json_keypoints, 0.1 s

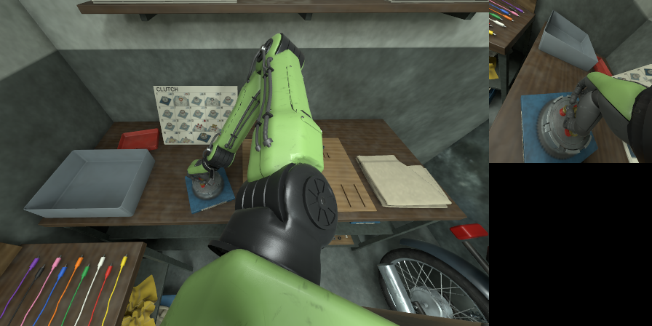R 382 -317 95, 0 0 -100, 100 7 0, 5, tips 17 33 106, 20 60 108, 6 44 76, -10 41 67. Base. Head -66 52. Camera 80 -69 670, 25 -56 -79, -91 -41 0
{"arm": {"points": [381.9, -317.1, 215.3, 369.3, -318.3, 95.3, 393.8, -316.6, 95.3], "thumb": [17.0, 32.7, 105.9], "index": [19.9, 60.4, 107.5], "middle": [6.2, 44.1, 75.8], "ring": [-9.8, 41.0, 67.3]}, "base": [0.0, 0.0, 0.000], "head": [-1.153, 0.909]}

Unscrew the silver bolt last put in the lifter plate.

{"arm": {"points": [381.9, -316.7, 215.3, 371.7, -317.8, 95.4, 391.6, -316.4, 95.3], "thumb": [19.0, 36.7, 104.9], "index": [18.9, 54.4, 106.5], "middle": [6.1, 44.4, 75.3], "ring": [-9.8, 41.0, 66.6]}}
